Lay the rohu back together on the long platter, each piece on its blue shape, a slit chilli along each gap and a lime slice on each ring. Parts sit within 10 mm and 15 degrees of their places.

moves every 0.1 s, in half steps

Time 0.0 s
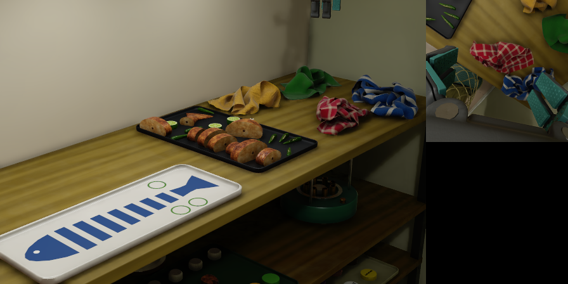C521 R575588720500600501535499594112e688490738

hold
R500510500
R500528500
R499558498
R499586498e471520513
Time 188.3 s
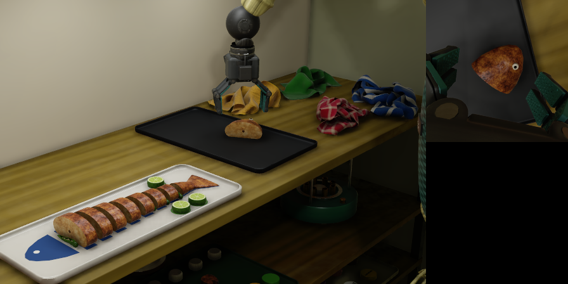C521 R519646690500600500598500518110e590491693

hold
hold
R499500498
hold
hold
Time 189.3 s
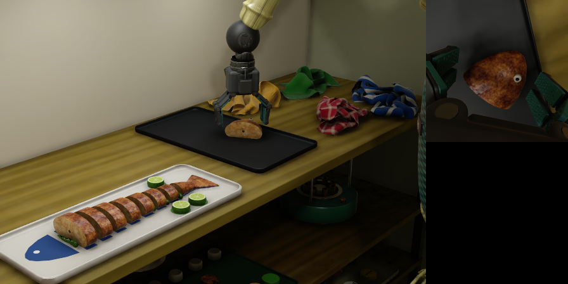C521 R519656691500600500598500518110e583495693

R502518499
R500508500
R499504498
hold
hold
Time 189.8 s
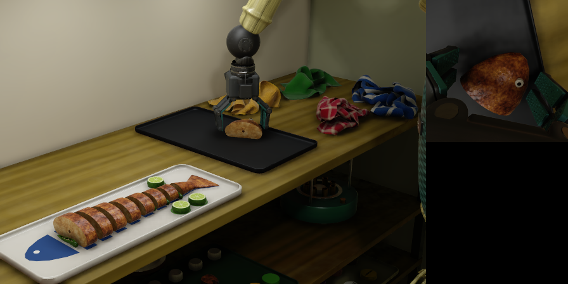C521 R519658691500600500598500518110e581497693

R500500500500500500479
hold
hold
hold
R502496499
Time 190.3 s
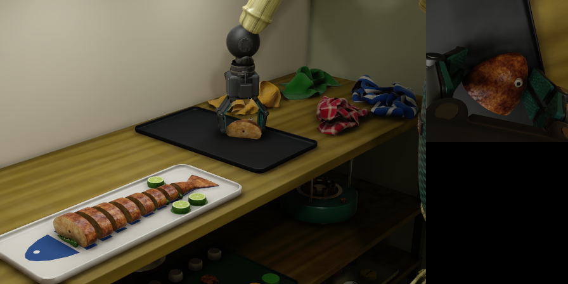C521 R519658691500600500598500518093e581497693

R502480499
R498462495500498500500
R490450478500484500500
R477446458500468500500e525482497
R465454437500462500500e507490492
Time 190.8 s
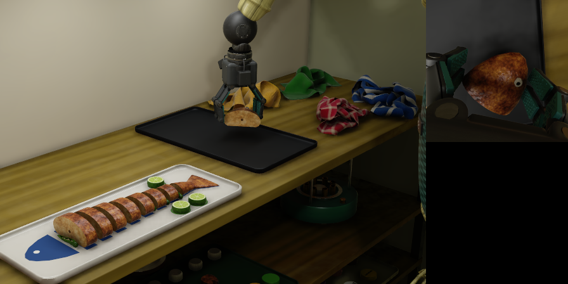C521 R516647685500600500594500533093e586492692

R457464423500462500500e489496485
R454472418500462500500e476500480
R453478416500462500500e471504480
R453482416498462501500e468508482
R453486416498462501500e465512481
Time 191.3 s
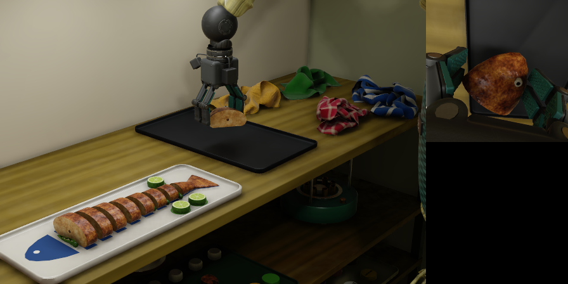C521 R503641662500600500576500565093e580492686

R453486416498462501500e462514480
R454488413498462501500e460516479
R453488414498462501500e459516477
R453490414500462500500e455520474
R453492414500462500500e455522474
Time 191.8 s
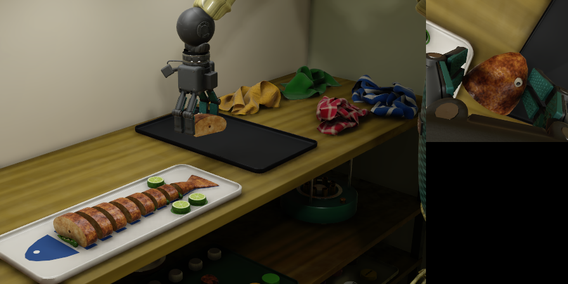C521 R490638638501600501547499588093e568496679

R453494416499462503500e456522470
R453494414498462501500e456524470
R453494416498464501500e455526468
R453496414498462501500e454528466
R453496414498462501500e453530464
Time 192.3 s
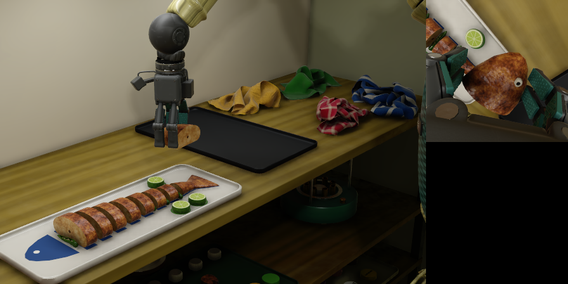C521 R476637614500600500512500599093e555503669

R453496416501464502500e454530461
R453496416501462502500
R453498414498462501500
R452500412498462501500
R453500414499462503500e455540454
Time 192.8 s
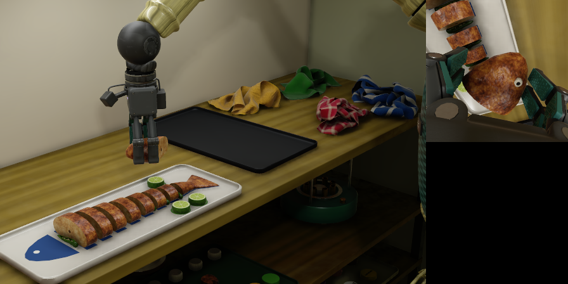C521 R463637590500600500476500597093e542512657

R453500416501462502500e455544454
R453502416500462500500
R453504414498462501500
R453504414498464501500
R453504416501464502500e464550439
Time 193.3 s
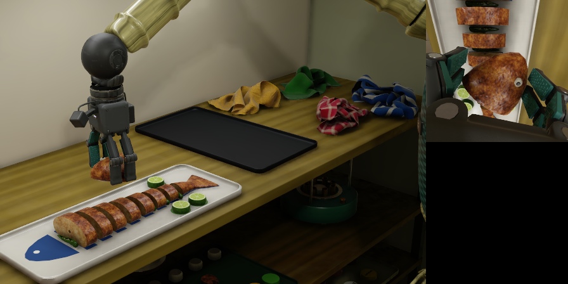C521 R450638567501600500443500582093e530525642

R453506416501462502500
R452508417499462503500
R452508417498462501500
R453510414498462501500
R453516416499464503500e476566423
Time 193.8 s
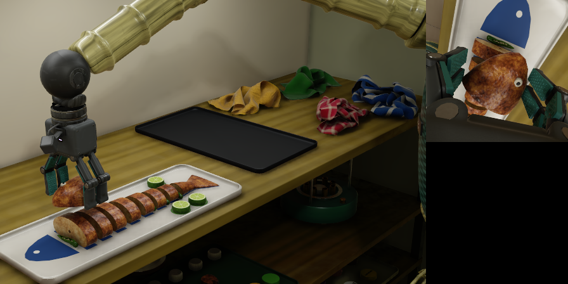C521 R437641543501600500417501556093e521541622

R455520419499464503500e480570421
R461530432501462502500e485570423
R468536444501464502500e490568434
R482536469499478503500e494544463
R494528492e495522489
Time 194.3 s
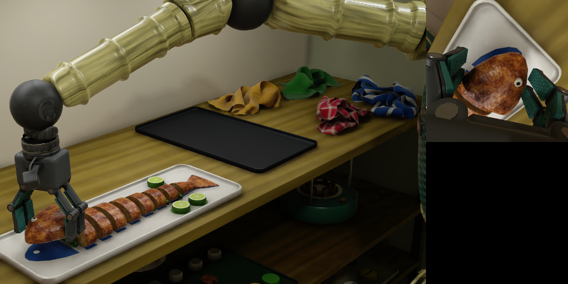C521 R429650528501600500405501531093e518559604

R499512503e498506501
R501504502501500502500
hold
R500498500
hold
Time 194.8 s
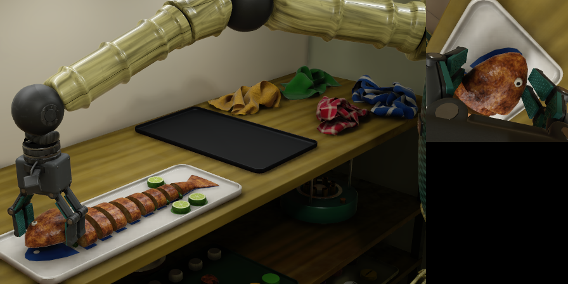C521 R429651528500600500405500531093e518560603

hold
R501498502
hold
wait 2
R496510502500498500500
R495524502
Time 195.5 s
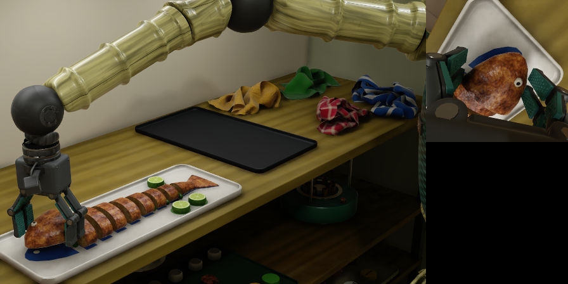C521 R429652529500600500405500530093e517561604

R496526502500498500500
R500518500
R502508499
R502504499500500500515
R501502497
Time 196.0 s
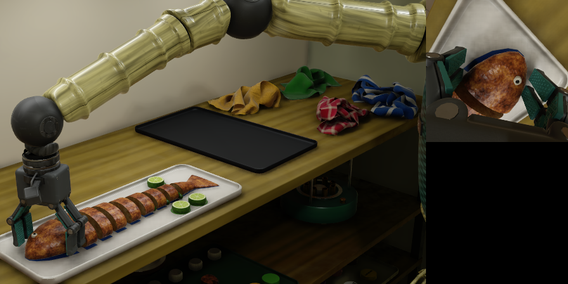C521 R428657529500600500404500529103e517564603

hold
hold
R501496502
R501476502
R500452500
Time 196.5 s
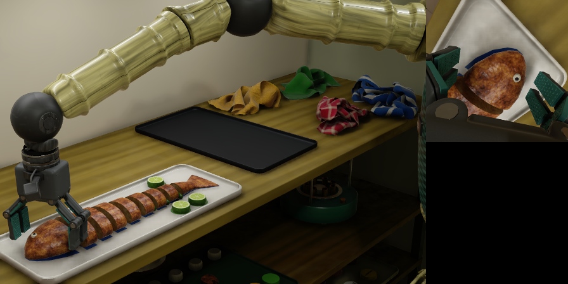C521 R428653529500600500404500529108e517562603

R502430499
R503420501500498500500e507460510
R505414511500484500500e508456523
R510414526500468500500e508450538
R517424547500462500500
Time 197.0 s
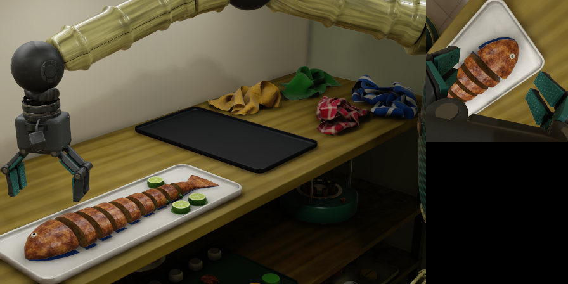C521 R430631533499600500401499514108e519550608

R525438565500462500504
R529458579499462498500
R530474581499462498500e513468593
R527488574499462498500e513480586
R523500560499462498500e509492568
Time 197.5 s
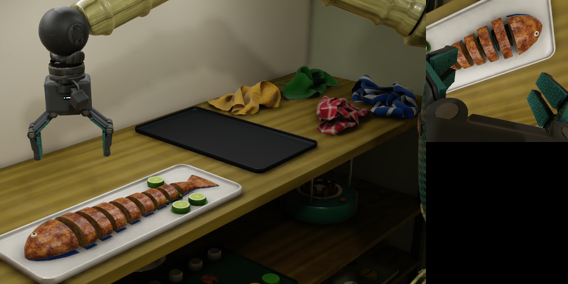C521 R437623553499600499403499477112e523538632

R518506540502462499500e504502549
R510508522502464499500e502508528
R504506509499480498500
R501504502500494500500
R500500500
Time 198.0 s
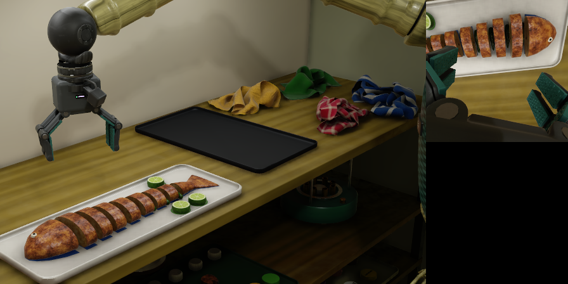C521 R439624557500600500410499457112e524539639

hold
hold
hold
hold
hold
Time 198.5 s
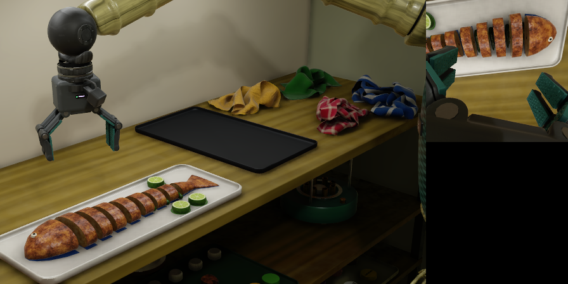C521 R439624557500600500409500458112e524538639

hold
hold
hold
hold
hold
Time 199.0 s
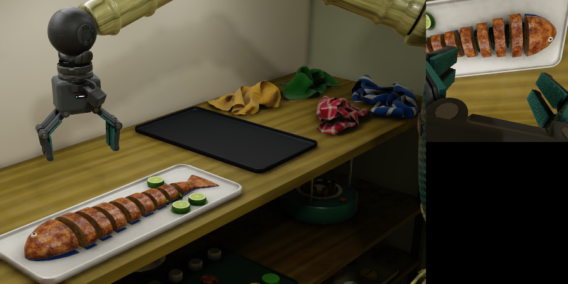C521 R439624557500600500409500458112e524538639

done
